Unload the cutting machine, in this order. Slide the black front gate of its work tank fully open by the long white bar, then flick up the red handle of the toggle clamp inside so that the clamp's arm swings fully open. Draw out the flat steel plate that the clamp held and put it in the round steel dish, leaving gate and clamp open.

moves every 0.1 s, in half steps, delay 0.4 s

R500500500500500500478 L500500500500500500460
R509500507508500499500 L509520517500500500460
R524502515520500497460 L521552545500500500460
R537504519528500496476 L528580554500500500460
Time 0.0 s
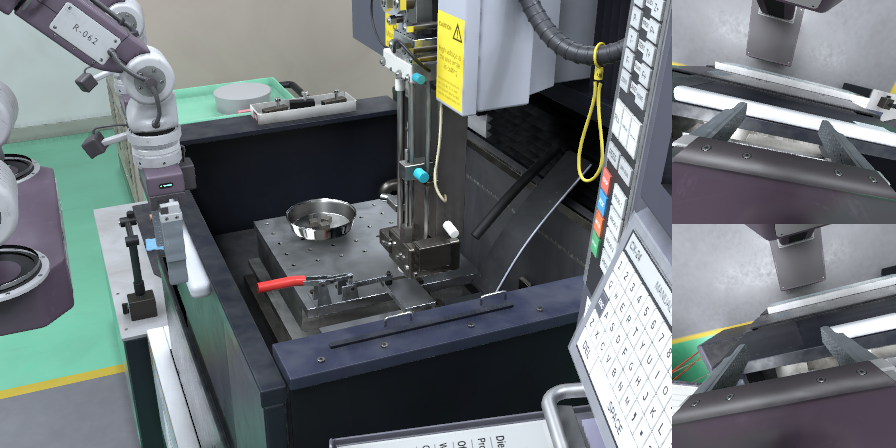C526 R442640513500600500466500594110e394535496 L415641595500600500466500594110e365535584

R544506522529500494474 L525592547500500500468
R542506522529500494500 L515580530
R539504520531500493479 L504556514
R535502519531500493500 L498532500
R535500517531500493478 L495520497
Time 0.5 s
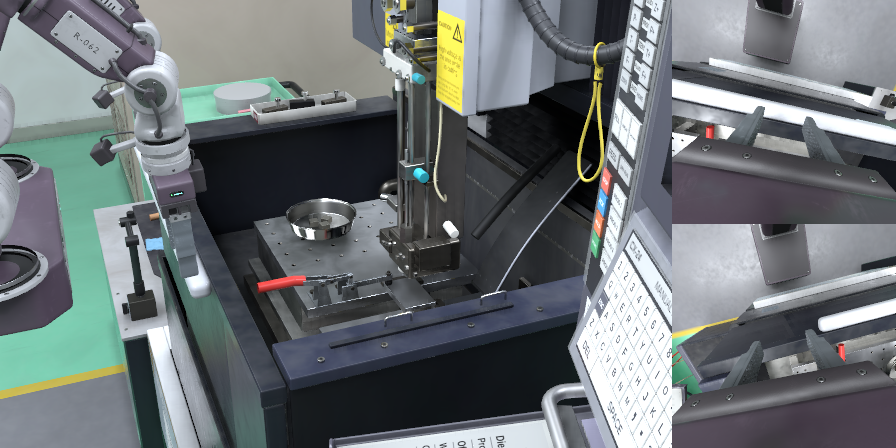C526 R447641516502599515466487593053e396535496 L419653603499600499466501594044e376538588

R535500517531498493500 L498514498
R537502519529498494500 L500512500
R531502516521500495500
R515500508
R503498504504500497500 L498502500
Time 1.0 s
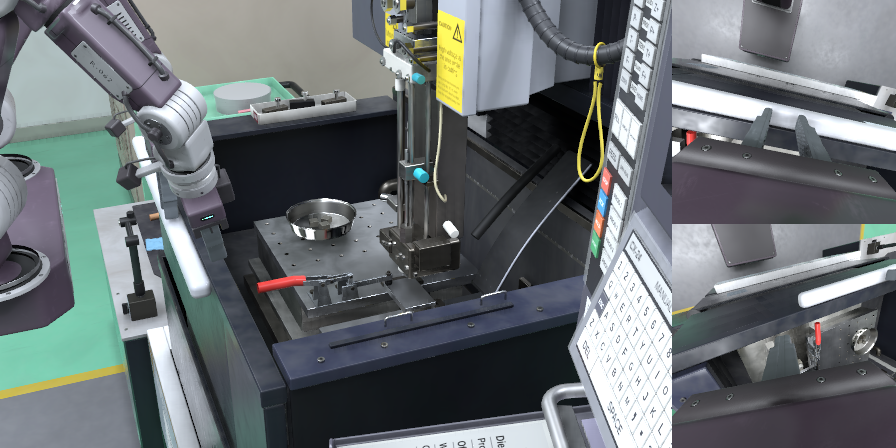C526 R458642522507591542465463586000e406537494 L421665606500600500466500594038e387543594

hold
R496498501
hold
hold
hold
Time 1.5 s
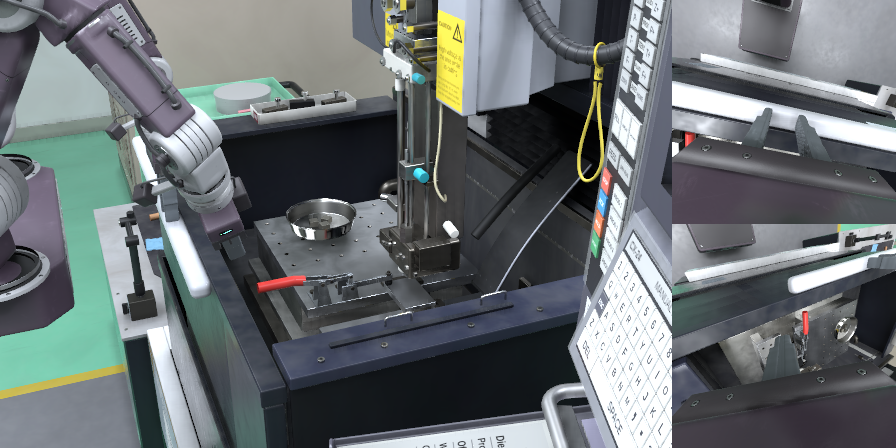C526 R463643525509584553463453580000e413539491 L421666606500600500466500594038e388544594

R496498503
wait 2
R498498500
R498502500 L498506500
R498512500e498514500 L498516500e502516502
R498526500e498530500 L498532500e502532500
R500540502e498542500 L498552502e507546503
R503550504e504546499 L498568502e517554506
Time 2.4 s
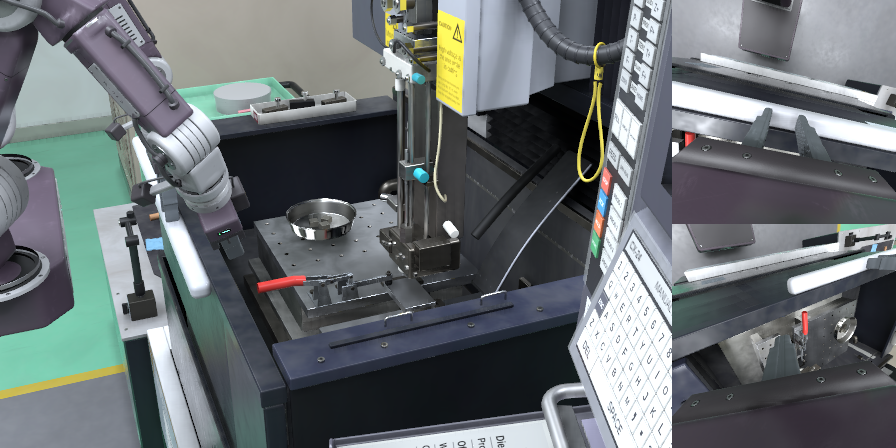C526 R463643525509584553463453580000e413539491 L421666606500600500466500594038e388544594

R503554504e506546499 L498572502e517556506
R501548504e502544500 L498562502e510550502
R500544502e500544500 L498556500e509548503
R498542502e498542500 L498552500e506548501
R500540502e498542500 L498552500e506548501
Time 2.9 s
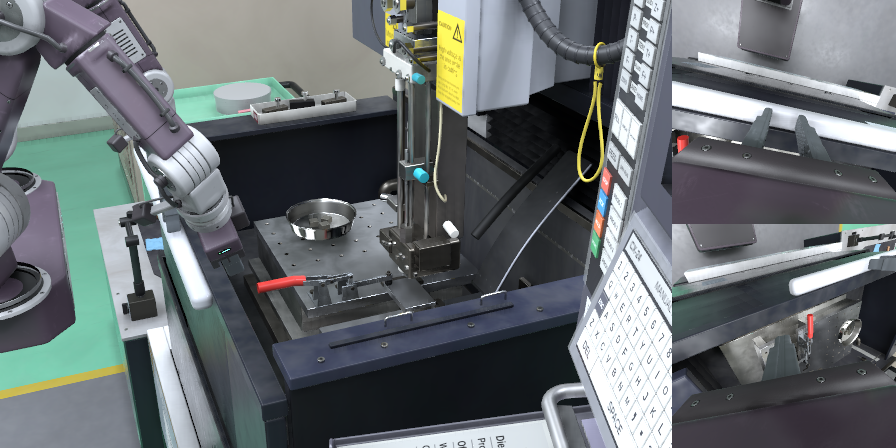C526 R462651524509584553463453580000e414547491 L421673606500600500466500594038e389552594

R500540502e498542500 L498554500e507548503
R500542502e500542500 L498556502e509548503
R500544502e500542500 L498556502e509548503
R500542502e500542500 L498554502e507548503
R500536502e496540501 L498550500e504546501
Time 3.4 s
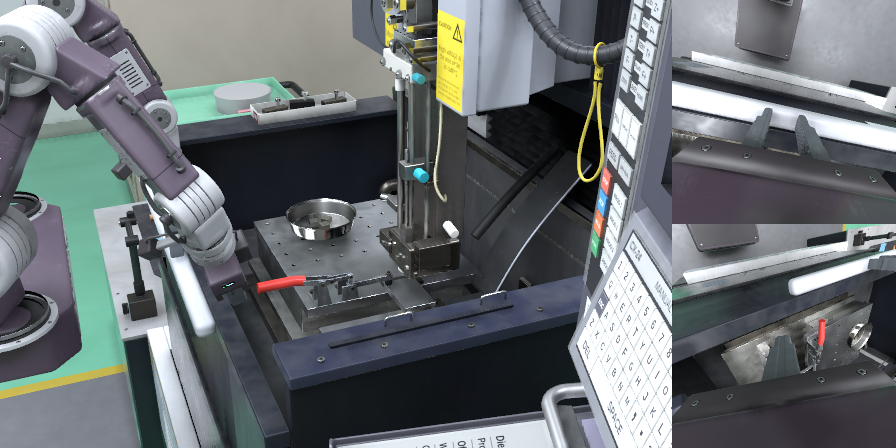C526 R462663524509584553463453580000e414559491 L421685606500600500466500594038e389564594

R500526502e488538502 L498540500e498540498
R500514502e490522501 L498526500e500526498
hold
hold
hold
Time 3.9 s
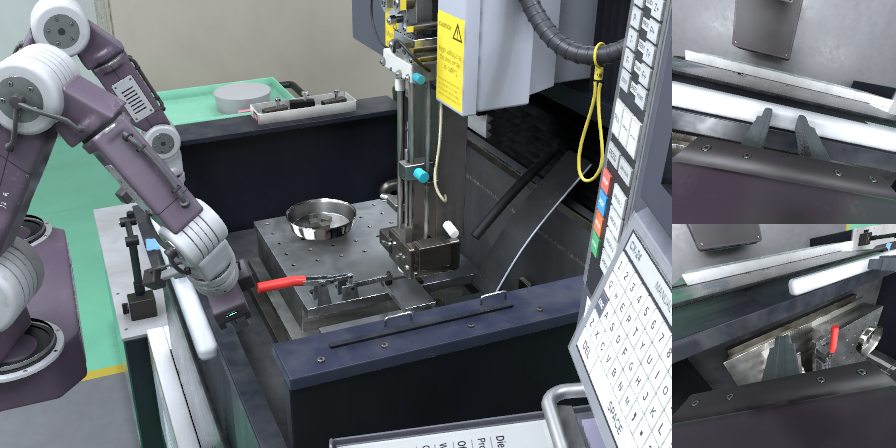C526 R462674524509584553463453580000e414570491 L421697606500600500466500594038e389575594

hold
R507516535508500499500 L498520500
R514532569518500497500 L498534500
R521542584522500497500 L498554502
R523542584524502496500 L498570502
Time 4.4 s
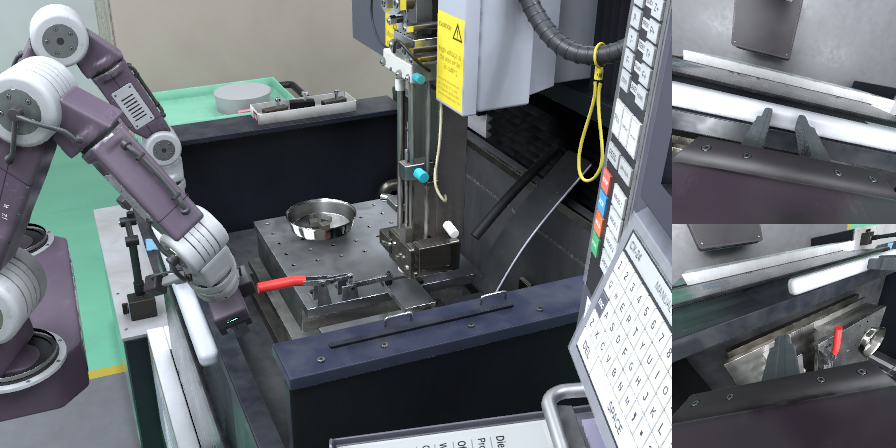C526 R462676524509584553463453580000e413573491 L421699606500600500466500594038e388577594

R520540582523502494500 L498578502
R520538582521502495500 L498578502
R520538582521500495500 L498578502
R520538582523500494500 L498576502
R516530582521502495500 L498566502
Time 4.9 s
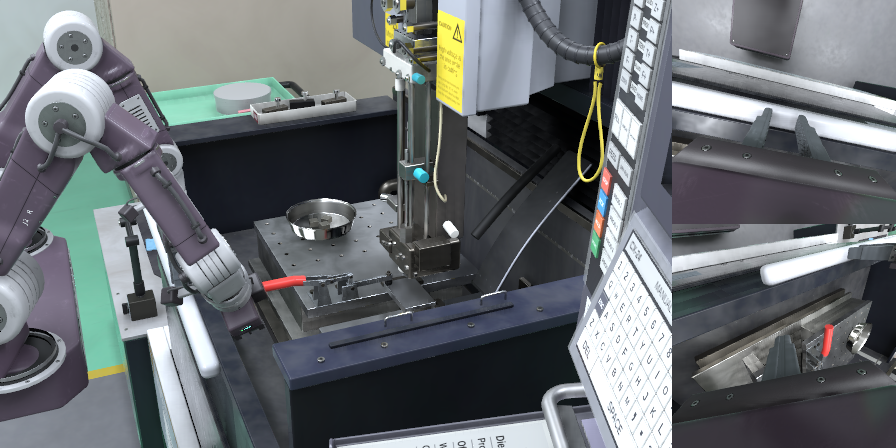C526 R466684540510576564462443573000e425579495 L421707606500600500466500594038e394582596

R512522581516502496500 L498552502
R506508578510502497500 L498538502
R502496568506500497500 L498528502
R498492543504500499500 L498518502
hold
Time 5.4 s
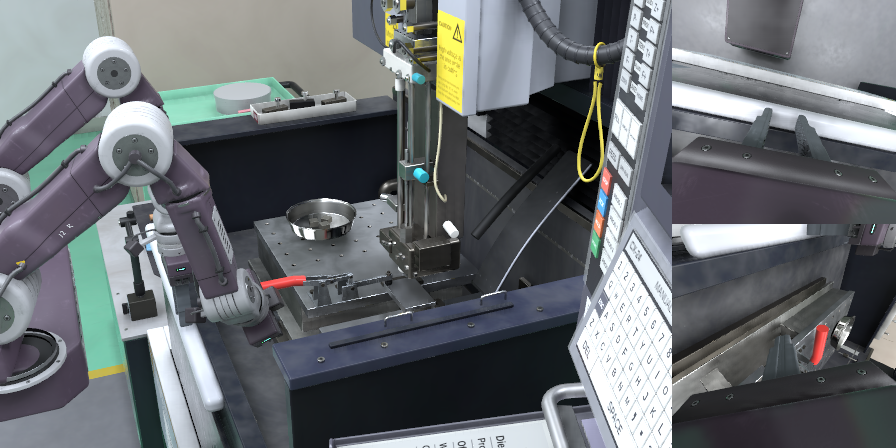C526 R471694561513562578460432561000e440592504 L421724606500600500466500594038e406594601

hold
hold
hold
hold
R500502502
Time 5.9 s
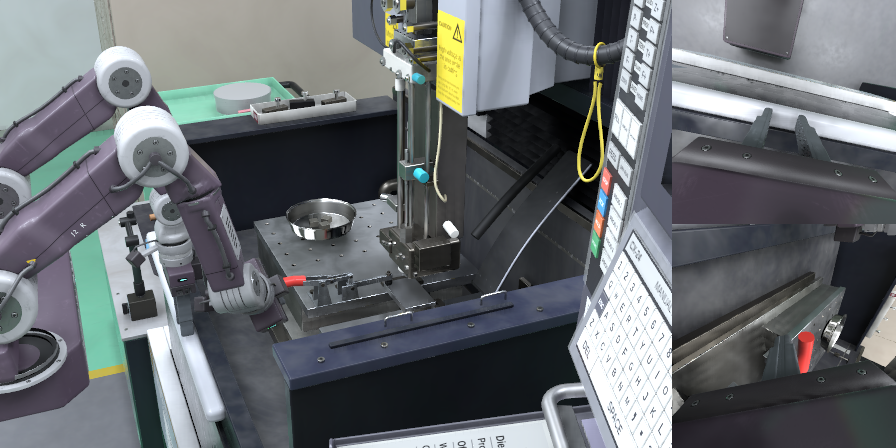C526 R471694574514557581459429557000e440596512 L421728606500600500466500594038e409598602

hold
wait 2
R498486502 L509482505503486491500
R499468504 L518456510504474483500
R503440508 L524438511505470479500
R510422515 L526436508507470477500
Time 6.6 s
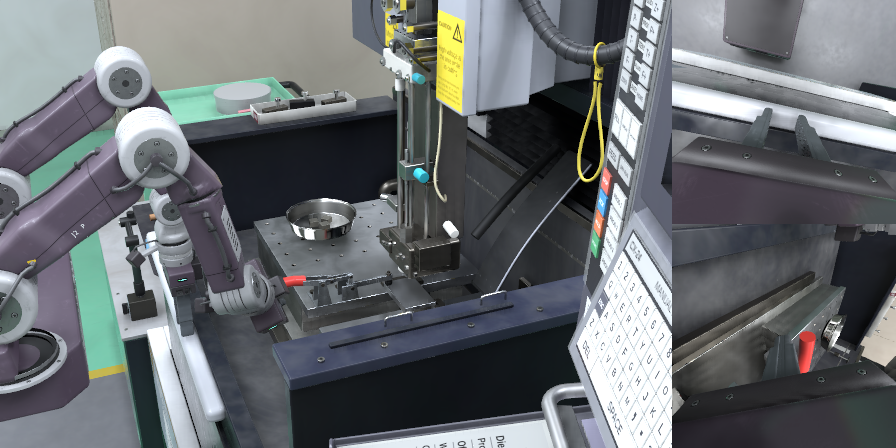C526 R472694574514557581459429557000e441596512 L421728606500600500466500594038e409598602

R528414528 L532440509507470477500
R547418542 L538444513505472477500
R558436550 L545444516504474475500
R558456550 L546444513504474473500
R546476538 L552442506504476471500
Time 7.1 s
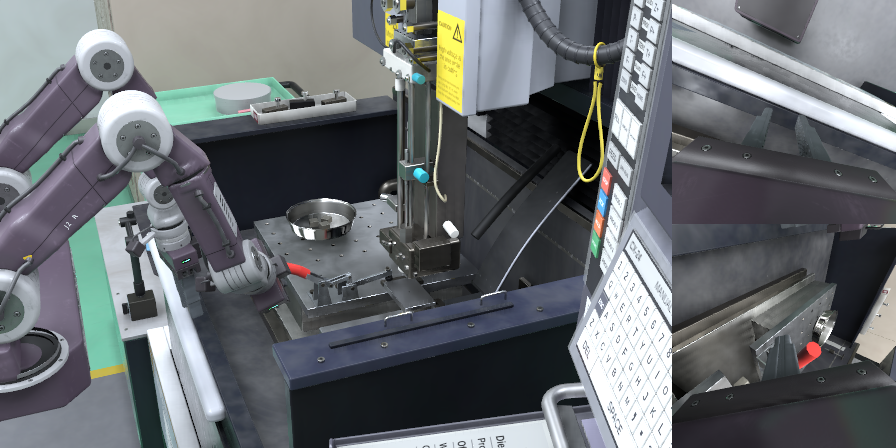C526 R473684576514558580460429558000e434589510 L426717608513599505448503585038e401588599

R533488521 L554446498502478473500
R517496508 L536464495502486484500
R506498501 L514486496
hold
hold
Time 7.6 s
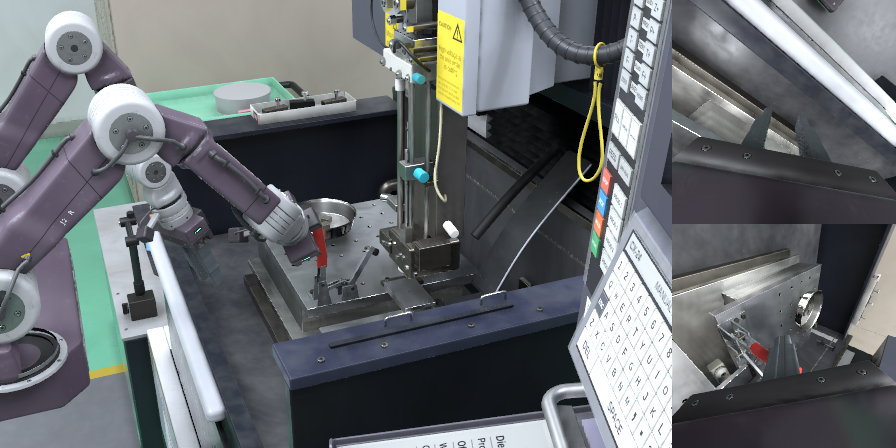C526 R486670586513558580460429558000e433589513 L438702611534593515430514570038e392580593

hold
hold
hold
L497498496
hold
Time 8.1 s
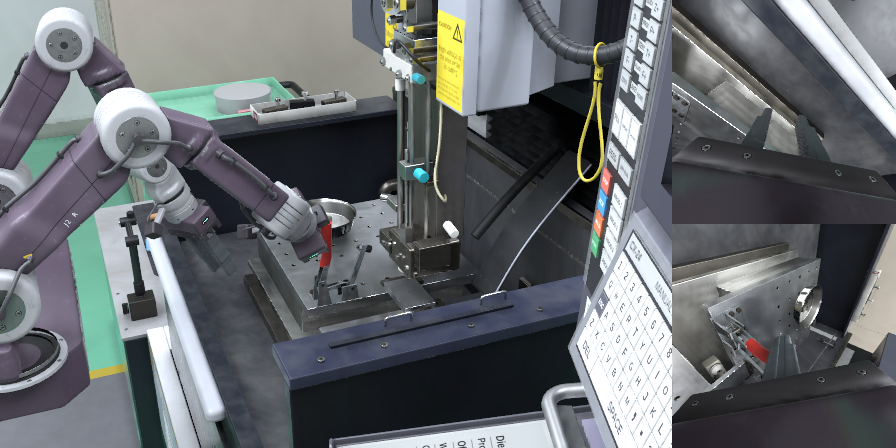C526 R489669588514557581460429557000e434590513 L443698611539590518427518566038e390578591

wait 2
R471498468498500500500 L515488494494490489500
R446500435494500501510 L530478487487480478500
R443504413490500501509 L536472483484476474500
R454510406486500502511 L538472480484476472500
R461514401482498503500 L541472480484476472500
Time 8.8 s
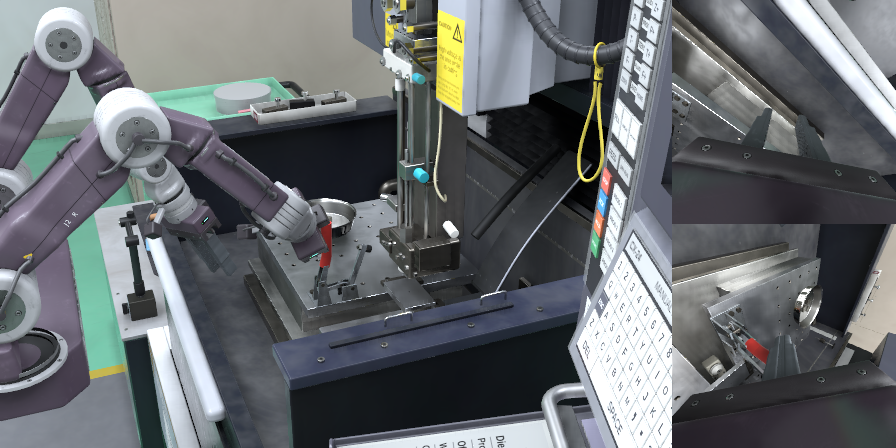C526 R489669588514557581459429557000e434590513 L443698610539590518427518566038e390578591

R465516400481498505510 L543474475482476474500
R467516402481498505500 L546474467482476474500
R465516400481498505506 L548474456484476474500
R463516400481500505500 L552476440484478474500
R463514400481500505505 L555478423484478476500
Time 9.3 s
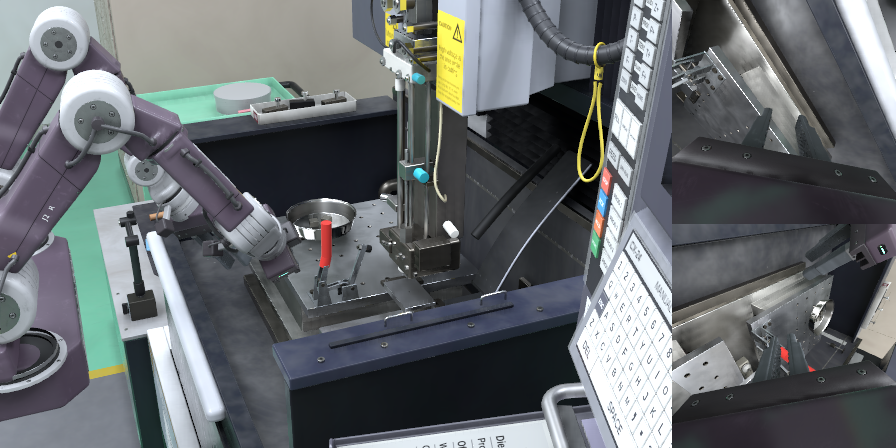C526 R477671566514565575460434564013e426581504 L452692606555582516422543546038e390578589

R465514400480498503500 L556482413485478478500
R465516398480498503506 L557484409485478480500
R465516400481500505500 L559484406487480480500
R465514400481500505505 L561484410487480478500
R465514400481498505500 L572490427487476478500
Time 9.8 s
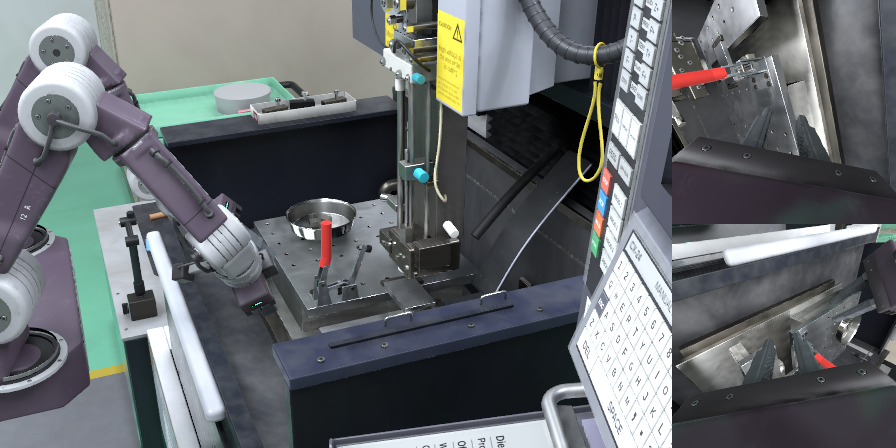C526 R469675540512576564463444574029e419576495 L466686593568571518427565521038e393579581

R466514408482498505500 L585498449491474479500
R477510443486500504500 L597510484495474482500
R489504479 L599520516498474484500
L599526540500476488500
L596530550502480490500
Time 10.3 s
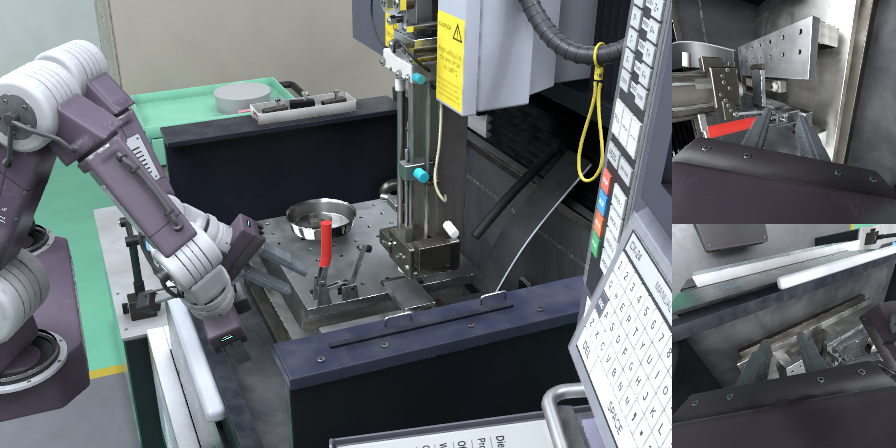C526 R461679514510585551463455581040e413573488 L483683570576560525438579498038e400587564

L593536553503486491500
L582540548503492493500
L549524531
L518506515
R496498501
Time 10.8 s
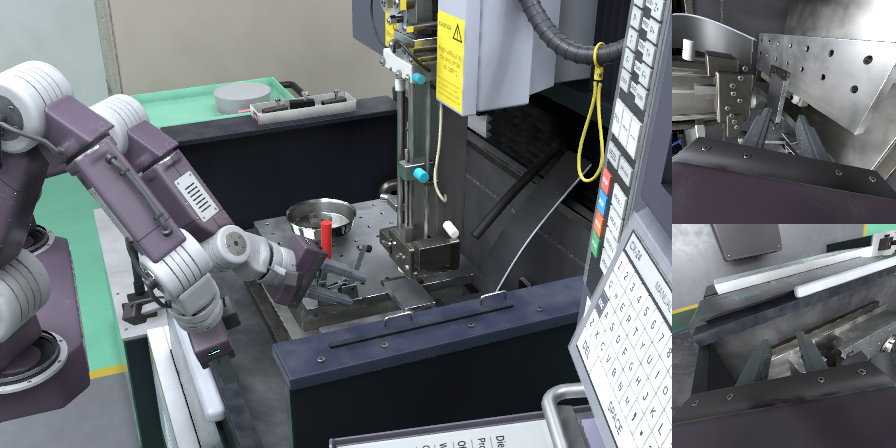C526 R458680506508588546464459584040e411573486 L509689573574552542450585483038e415609559

hold
hold
hold
L499498504
L499496506
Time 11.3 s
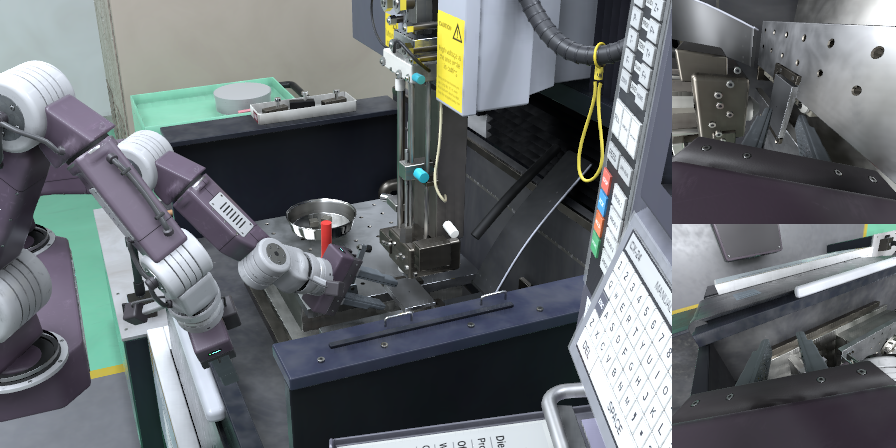C526 R458680506508588546464459584040e411573486 L521695579574549546453587483038e421622562

L499496504
hold
hold
R498498500 L517510508
L535522515
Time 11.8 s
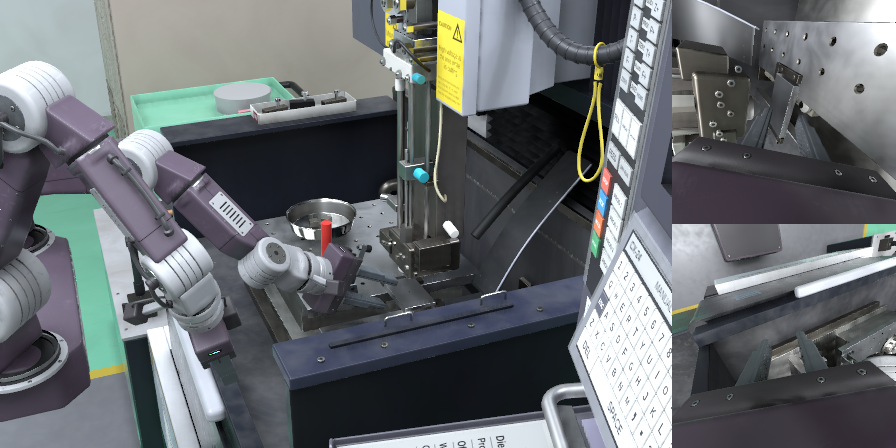C526 R458680506508588546464459584040e411573486 L521694580574549546453587483038e421622562

L537526519
L530520514
L515510508
hold
hold
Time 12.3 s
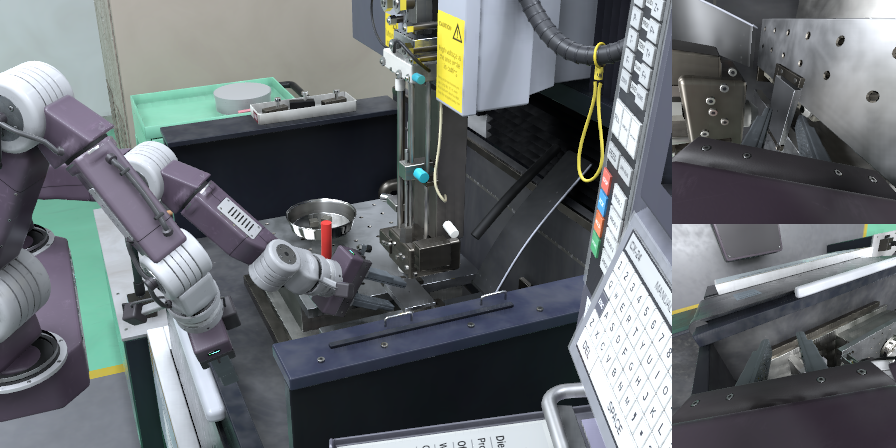C526 R458680506508588546464459584040e411573486 L526697582574549546453587483038e423627563

L498496500500500500462
hold
hold
hold
L494508501
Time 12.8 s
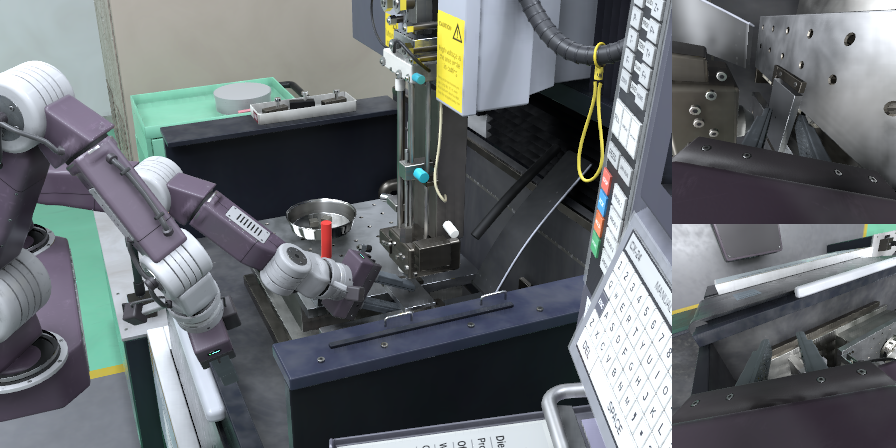C526 R458680506508588546464459584040e411573486 L529699583574549546453587483038e424634565

L483500496
L469492493
L458482488
L454474489
L464464491
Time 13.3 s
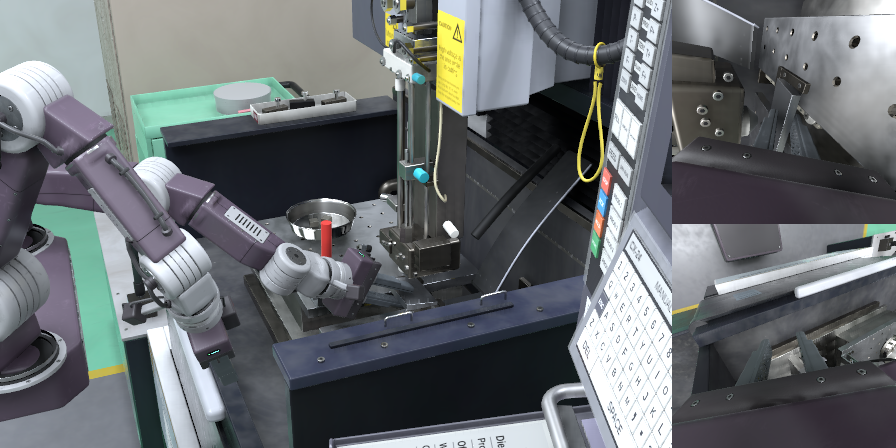C526 R458680506508588546464459584040e412573486 L529698583575548546455588483021e424635565

L477460493
L491464497
L494478501
hold
hold
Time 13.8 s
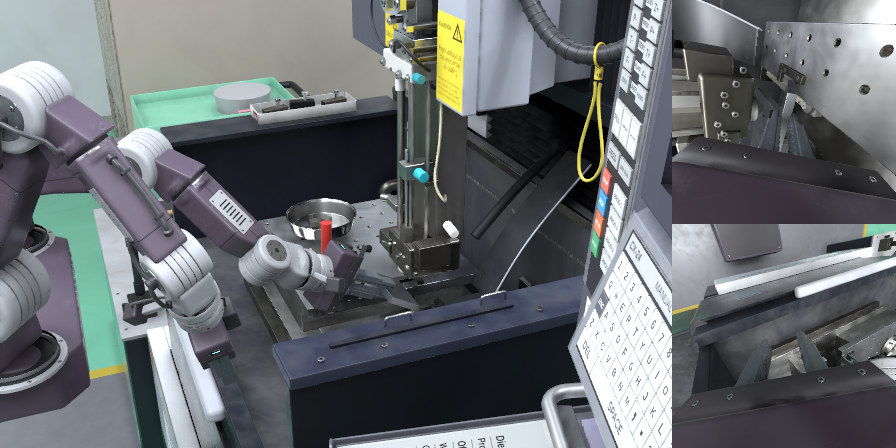C526 R458680506508588546464459584040e411573486 L521692580574549546453587483012e421621563

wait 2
L496494499
hold
L496494499
hold
L496494501502500498500
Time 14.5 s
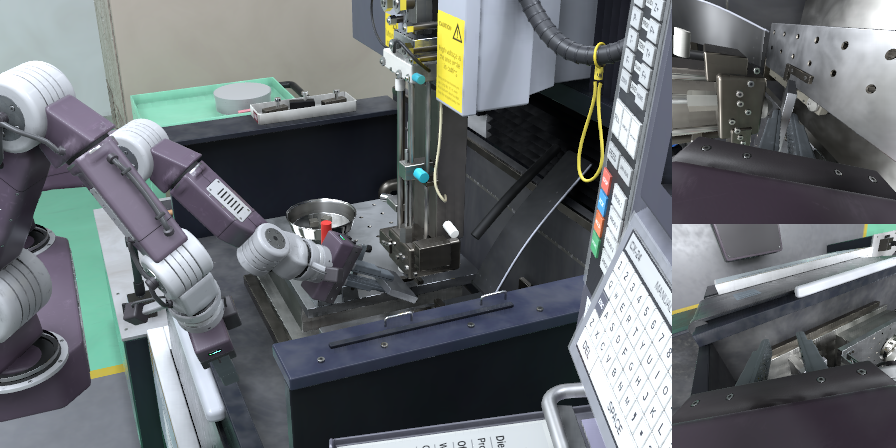C526 R458680506508588546464459584040e411573486 L520689579574550546452586483012e420617563

hold
L497492480
L496486444
L477472429
L445454445
L438430475
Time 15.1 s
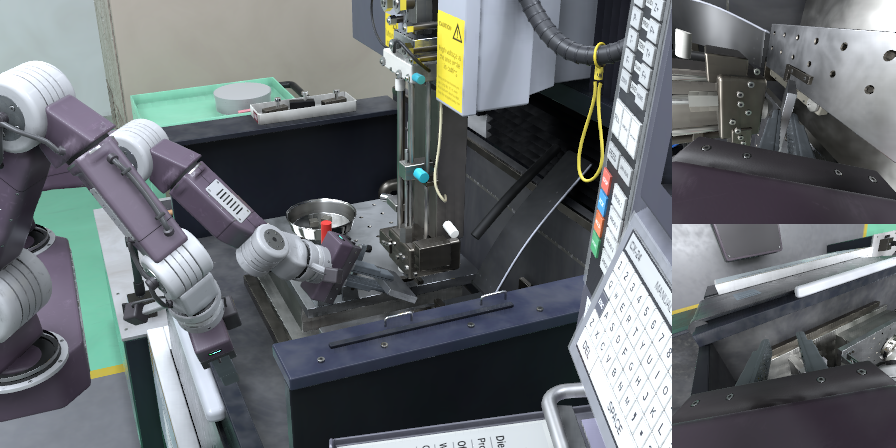C526 R458680506508588546464459584040e411573486 L520689579574549546453586483012e420617562

L457406498
L483394511
L498388516
L498394531
L488404552501500496500
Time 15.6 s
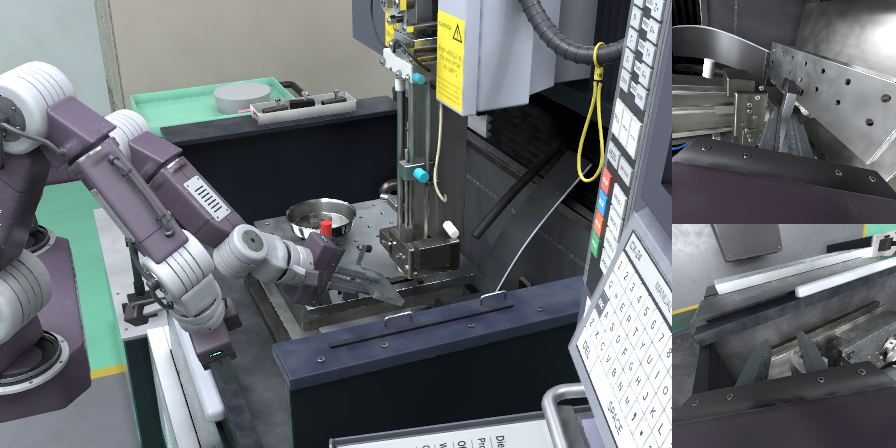C526 R458680506508588546464459584040e411573486 L512680566574549546453587484012e414609556

L473428575503498493500
L461456593503498493500
L456482602503498493500
L455496604503496493500
L459506603503496493500
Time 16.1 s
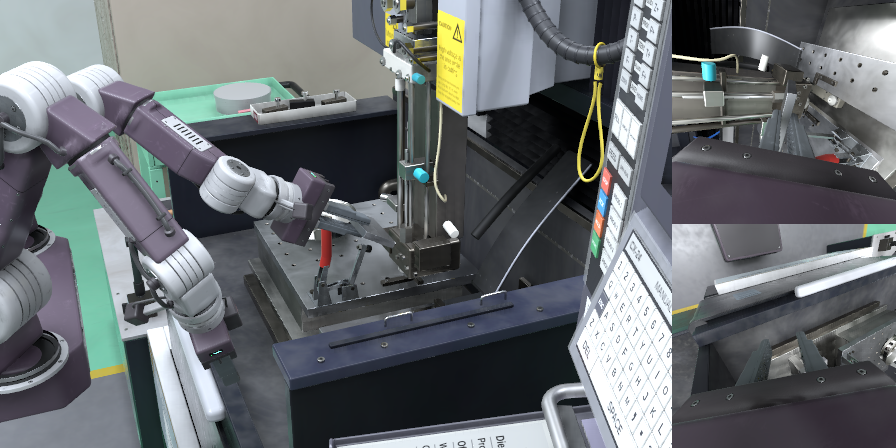C526 R459680506508588546464459584040e412573486 L510654572574549545453587483012e405593562

L461516603
L464524600502498498500
L468532600
L470538597502498498500
L472544595
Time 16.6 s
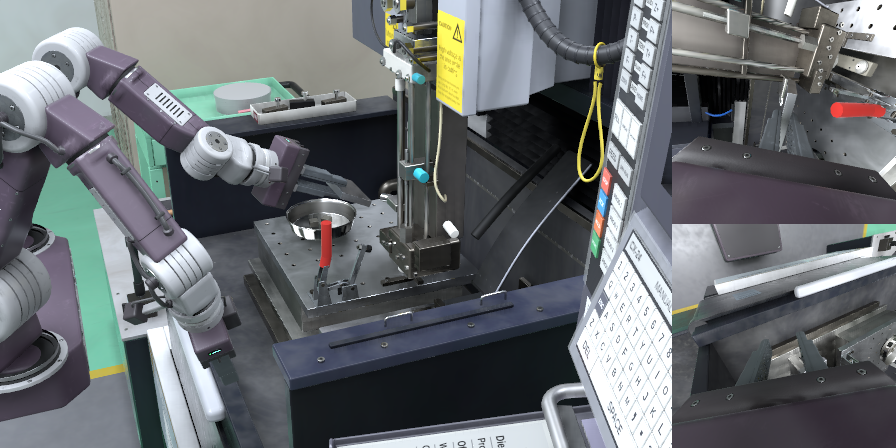C526 R458680506508588546464459584040e412573486 L500650598576544547458589484012e397582574

L474544595
L476544595
L475546593
L477550588
L483554577
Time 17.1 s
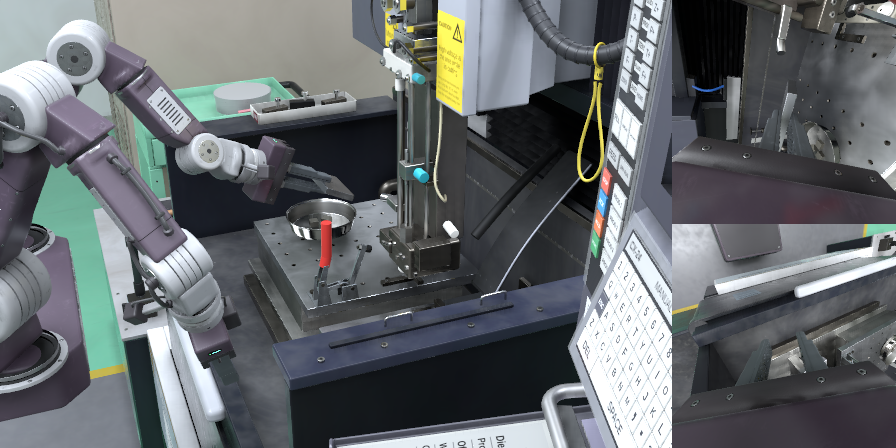C526 R458680506508588546464459584040e412573486 L493660624577543548459590484012e398583587

L491562560
L495550537
L498524514
hold
hold
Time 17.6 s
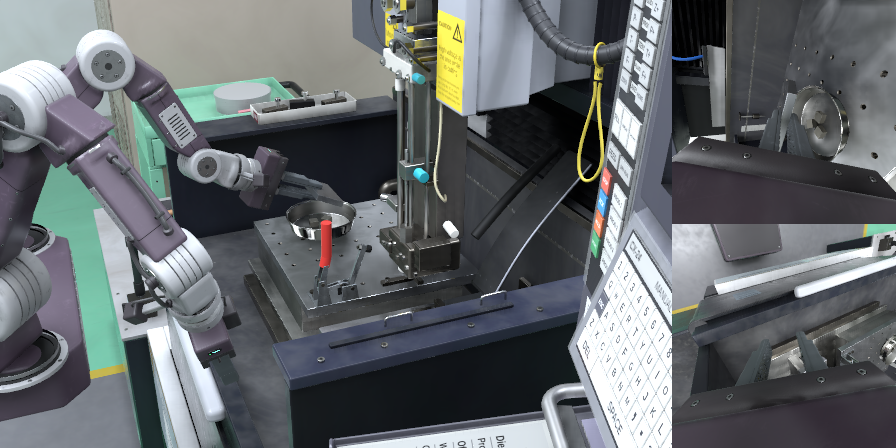C526 R458680507508588546464459584040e411573486 L488675648577543548459590484012e403591602

hold
hold
hold
L500494498
hold
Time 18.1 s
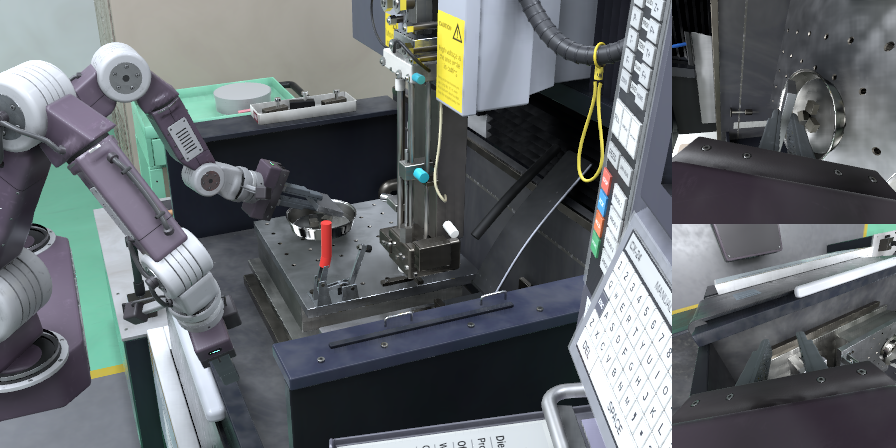C526 R458680506508588546464459584040e411573486 L487682653576543548459590484012e406597606

L498494498
hold
hold
L498512502
L499528504
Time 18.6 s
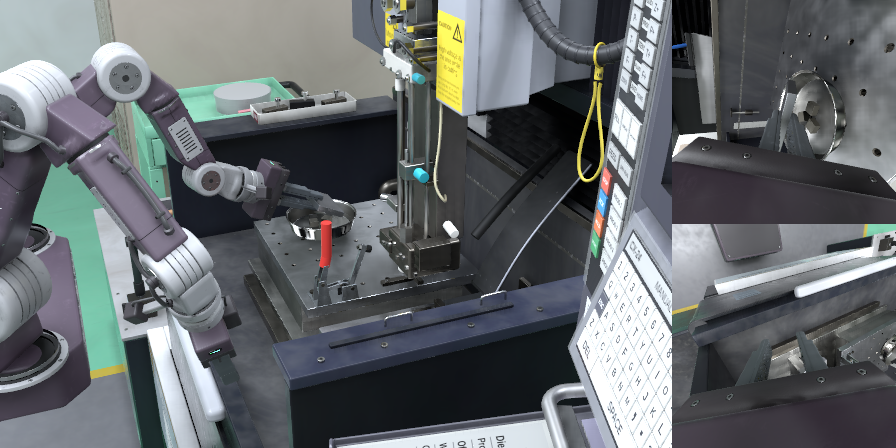C526 R458680507508588546464459584040e411573486 L488682652576543548459590484012e407597606

L496528503
L498518500500500500510
L498506498500500500508
hold
hold
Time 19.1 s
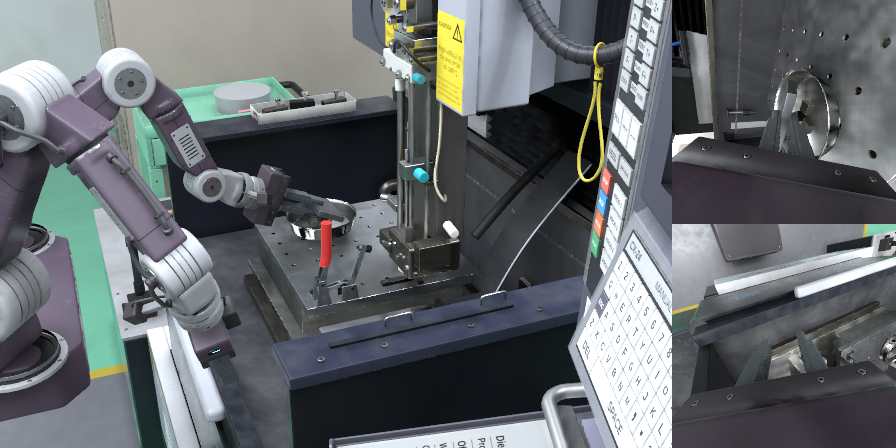C526 R458680506508588546464459584040e411573486 L488686653576543548459590484012e408600607

L496498499498500502508
L498498498496500511500
L498494500493500519510
L494494499491500524500
L487494496491500524500
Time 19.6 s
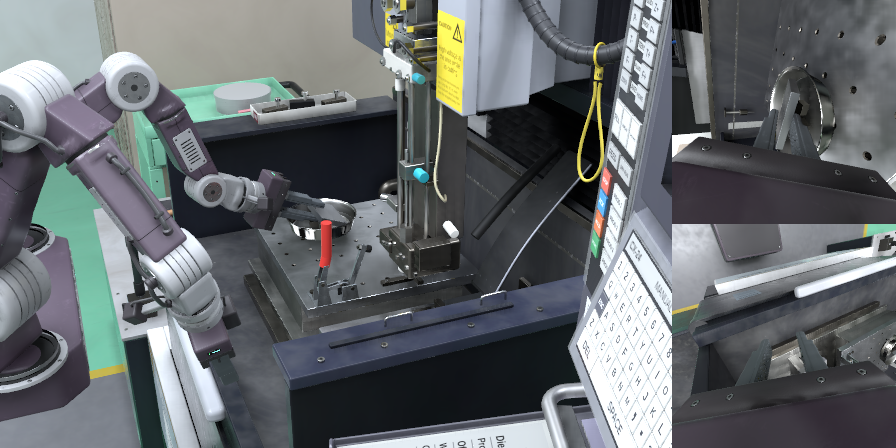C526 R458680506508588546464459584040e411573486 L488688653576543548459590484020e409602608

L483496492491500524500
L483498492491500520500
L489498494494500513500
L494498499499500504503
hold
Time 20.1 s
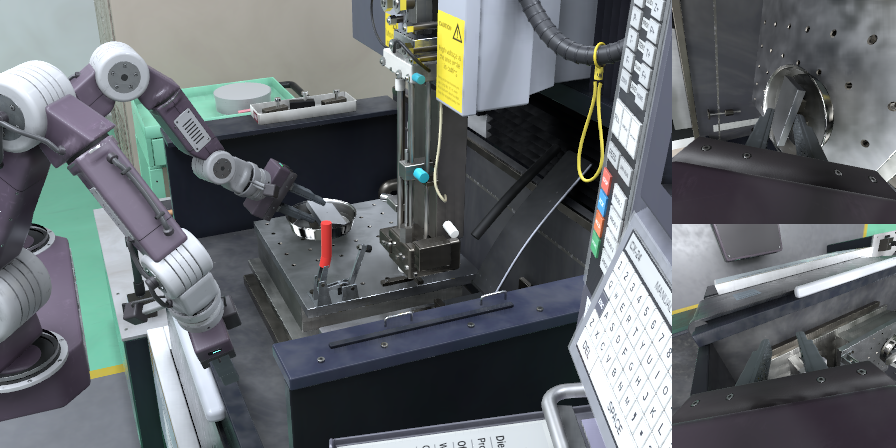C526 R458680506508588546464459584040e412573486 L487687653567559545443580479032e406597606

L498500500
hold
hold
hold
hold
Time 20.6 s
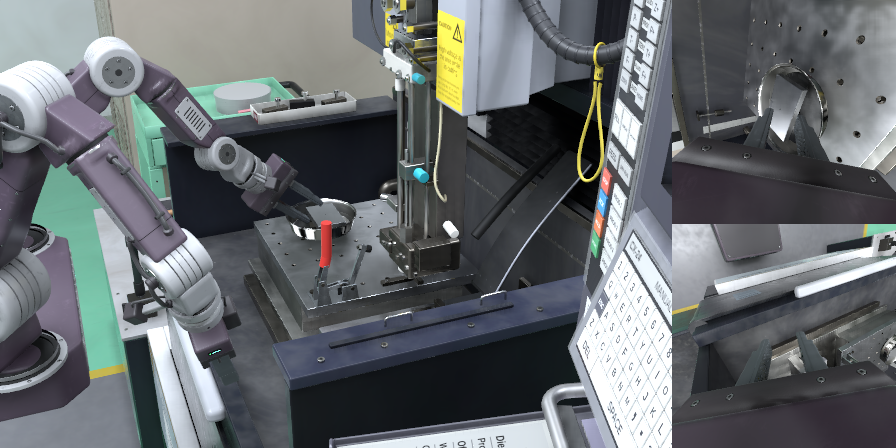C526 R458680506508588546464459584040e412573486 L485687652562566543438575476035e405594605

hold
L496500501
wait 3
L484466490
L467436479500500500516
L450420465502500498500
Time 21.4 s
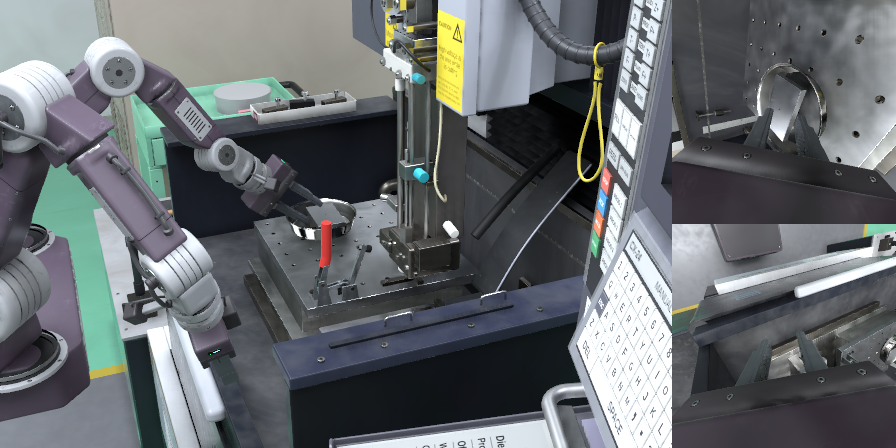C526 R458680506508588546464459584040e412573486 L485688652562566543438575476035e405594605

L437420457501500494536
L430426452502500490500
L430438452504500489500
L455464470503500493500
L482486490
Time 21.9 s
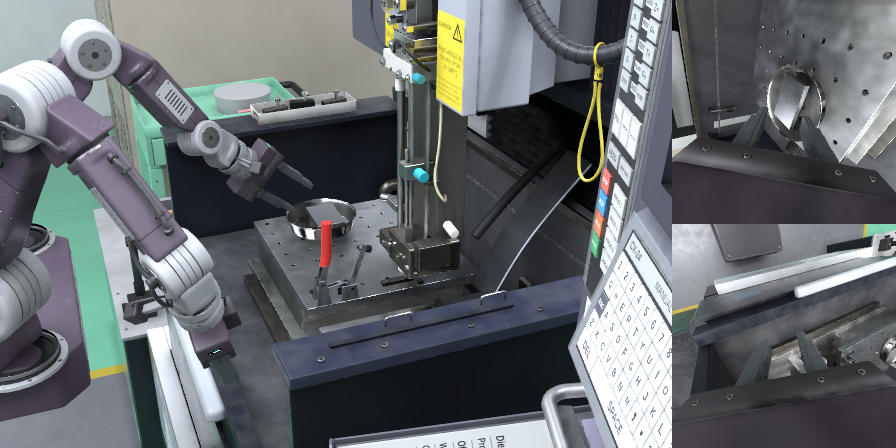C526 R458680506508588546464459584040e412573486 L477675647563564543439576477065e397585601

hold
hold
hold
hold
hold
